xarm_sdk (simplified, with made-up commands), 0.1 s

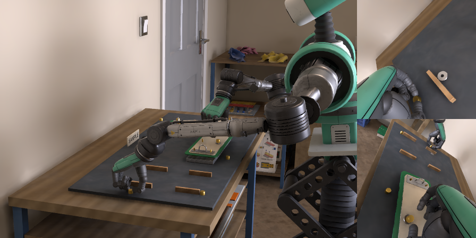R 383 1 62, 0 0 -100, 36 93 0, 17, tips 18 24 106, 17 68 108, 6 44 70, -10 42 61, -22 40 55. L 528 439 11, 1 0 -100, -99 17 -1, 3, tips 17 -32 107, 18 -57 109, 6 -43 74, -10 -40 66, -21 -39 60. Base. Camera -3 1742 600, 28 -92 -26, -96 -29 1
right.set_servo_cartesian([383.5, 0.6, 62.0, -179.9, -0.2, 158.9])
right.set_gripper_position(151)
right.move_thumb(17.9, 23.9, 106.5)
right.move_index(17.3, 68.1, 107.7)
right.move_middle(6.5, 43.6, 69.8)
right.move_ring(-10.0, 42.2, 61.3)
right.move_little(-21.6, 40.2, 55.3)
left.set_servo_cartesian([527.8, 439.2, 11.0, -179.7, 0.2, -99.9])
left.set_gripper_position(27)
left.move_thumb(17.1, -32.3, 106.7)
left.move_index(18.3, -57.3, 108.6)
left.move_middle(6.1, -43.4, 73.9)
left.move_ring(-9.5, -40.4, 65.7)
left.move_little(-21.5, -39.1, 59.7)
base.move(0.0, 0.0, 0.0)

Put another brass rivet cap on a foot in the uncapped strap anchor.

right.set_servo_cartesian([414.5, -31.7, 68.1, -179.8, -0.1, 151.0])
right.set_gripper_position(149)
right.move_thumb(17.4, 23.8, 105.8)
right.move_index(17.3, 69.2, 107.6)
right.move_middle(6.5, 43.7, 73.2)
right.move_ring(-10.0, 42.2, 62.5)
right.move_little(-21.6, 40.2, 57.0)
left.set_servo_cartesian([527.9, 439.3, 12.6, -179.7, 0.2, -99.9])
left.set_gripper_position(16)
left.move_thumb(17.2, -33.6, 106.0)
left.move_index(18.8, -55.3, 106.7)
left.move_middle(5.8, -43.6, 73.7)
left.move_little(-21.3, -39.1, 59.8)
base.move(0.1, 0.1, 0.0)
